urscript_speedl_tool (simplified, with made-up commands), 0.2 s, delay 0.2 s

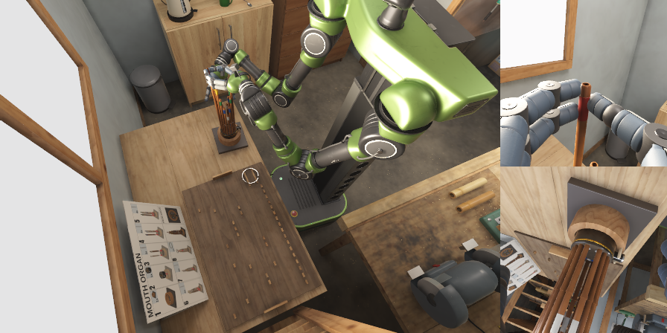R -154 975 871, 1 73 -68, 82 39 43, 126, tips 0 -75 146, 12 74 147, -12 74 147. L -150 668 715, -91 2 42, 42 -3 91, 3, tips 0 11 145, 12 -10 146, -12 -9 146. Base. Camera 1911, 0 90 45, 100 0 0

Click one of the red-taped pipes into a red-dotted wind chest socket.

right: speedl(in_tool([0.000, 0.000, 0.000, 0.00, 0.00, 0.00]), a=5)
right: rq_move(0)
right: set_thumb([0.000, 0.000, 0.000])
right: set_index([0.000, 0.000, 0.000])
right: set_middle([0.000, 0.000, 0.000])
left: speedl(in_tool([-0.013, 0.000, 0.000, 0.00, 0.00, 0.00]), a=5)
left: rq_move(255)
left: set_thumb([0.000, 0.000, 0.000])
left: set_index([0.000, 0.000, 0.000])
left: set_middle([0.000, 0.000, 0.000])
set_base([0.000, 0.000, 0.00])
